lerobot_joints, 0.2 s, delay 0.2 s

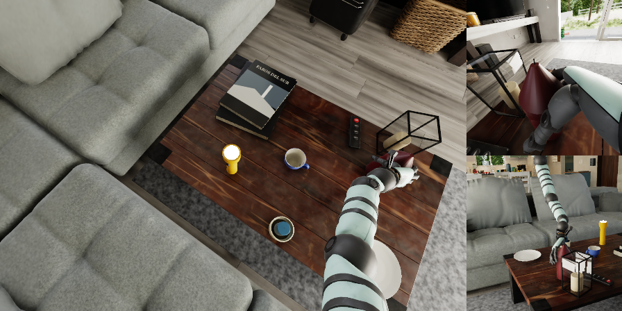R joints 66 35 37 26 -19 67, 197 -692 494, 45 -52 -72, -75 -66 0, 96, tips 15 -24 117, 27 116 118, 5 117 119, -17 117 116, -42 112 96. Torso joints 12. Base. Camera 249 -26 1272, 32 -17 -93, -47 -88 0
{"j1.pos": 66.5, "j2.pos": 34.8, "j3.pos": 36.6, "j4.pos": 25.5, "j5.pos": -18.7, "j6.pos": 67.4, "grip.pos": 100, "thumb_x.pos": 15.1, "thumb_y.pos": -23.6, "thumb_z.pos": 117.4, "index_x.pos": 27.1, "index_y.pos": 116.2, "index_z.pos": 118.3, "middle_x.pos": 5.0, "middle_y.pos": 117.0, "middle_z.pos": 119.3, "ring_x.pos": -17.2, "ring_y.pos": 117.4, "ring_z.pos": 115.6, "little_x.pos": -41.9, "little_y.pos": 111.7, "little_z.pos": 96.4, "t1.pos": 12.2, "forward.pos": 0.0, "left.pos": 0.0, "turn_left.pos": 0.0}

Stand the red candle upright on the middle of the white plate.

{"j1.pos": 66.3, "j2.pos": 34.7, "j3.pos": 36.7, "j4.pos": 25.7, "j5.pos": -18.8, "j6.pos": 67.5, "grip.pos": 100, "thumb_x.pos": 15.2, "thumb_y.pos": -10.3, "thumb_z.pos": 123.6, "index_x.pos": 26.7, "index_y.pos": 113.4, "index_z.pos": 119.5, "middle_x.pos": 5.0, "middle_y.pos": 101.5, "middle_z.pos": 124.9, "ring_x.pos": -15.7, "ring_y.pos": 101.2, "ring_z.pos": 121.4, "little_x.pos": -39.1, "little_y.pos": 99.3, "little_z.pos": 104.9, "t1.pos": 12.2, "forward.pos": 0.0, "left.pos": 0.1, "turn_left.pos": 0.0}
